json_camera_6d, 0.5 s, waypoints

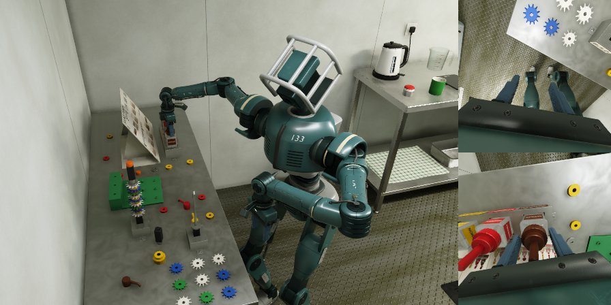R -306 -111 2000, 0 82 57, 37 53 -76, 57. L 108 271 1332, 0 83 56, -49 -49 72, 60. Base. Camera 1157, 0 -83 -56
{"right": {"position": [-0.306, -0.111, 2.000], "rotation": [0.927, -0.216, 0.306, 0.375, 0.526, -0.763], "gripper": 0.057}, "left": {"position": [0.108, 0.271, 1.332], "rotation": [-0.870, 0.273, -0.412, -0.494, -0.486, 0.721], "gripper": 0.060}, "base": [0.000, 0.000, 0.000]}

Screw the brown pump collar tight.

{"right": {"position": [-0.306, -0.111, 2.001], "rotation": [0.056, -0.568, 0.821, 0.998, 0.027, -0.049], "gripper": 0.057}, "left": {"position": [0.108, 0.271, 1.332], "rotation": [-0.870, 0.272, -0.412, -0.494, -0.486, 0.721], "gripper": 0.060}, "base": [0.000, 0.000, 0.000]}
